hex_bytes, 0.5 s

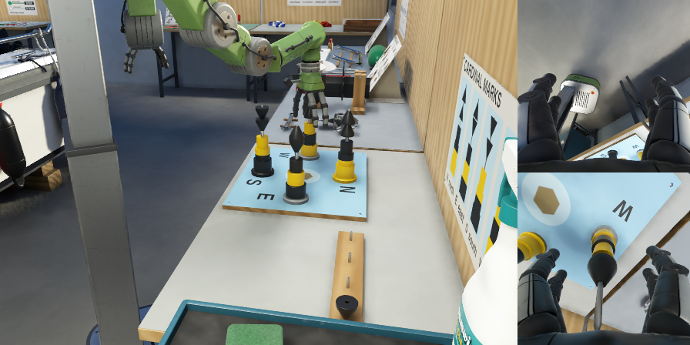R 161 447 1473, 2 100 -2, -38 3 92, 121, tips 18 -70 147, 18 68 148, -18 69 148, -18 -67 148. L -433 342 1813, 0 100 0, 81 0 59, 126, tips 18 74 147, 18 -74 147, -18 -74 147, -18 74 147. Base. Camera 598, -1 40 92, 100 1 0

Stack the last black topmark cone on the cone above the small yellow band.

80C7F071F80280381D20080089D7F880078180680076D80280086F7FB7FF7FA7FD800800800000800800800800800800800800800800800800800800800
